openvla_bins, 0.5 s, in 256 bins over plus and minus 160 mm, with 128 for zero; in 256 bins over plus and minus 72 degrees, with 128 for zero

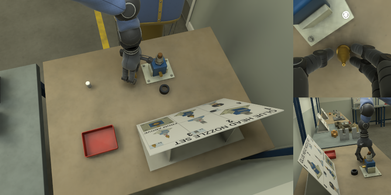R -60 -112 839, -2 38 93, -35 87 -36, 33, tips 0 -28 177, 15 27 178, -15 27 178. Camera 763, 2 -38 -92

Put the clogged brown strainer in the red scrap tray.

129 115 97 128 128 128 57 128 128 128 128 128 128 128 128 128
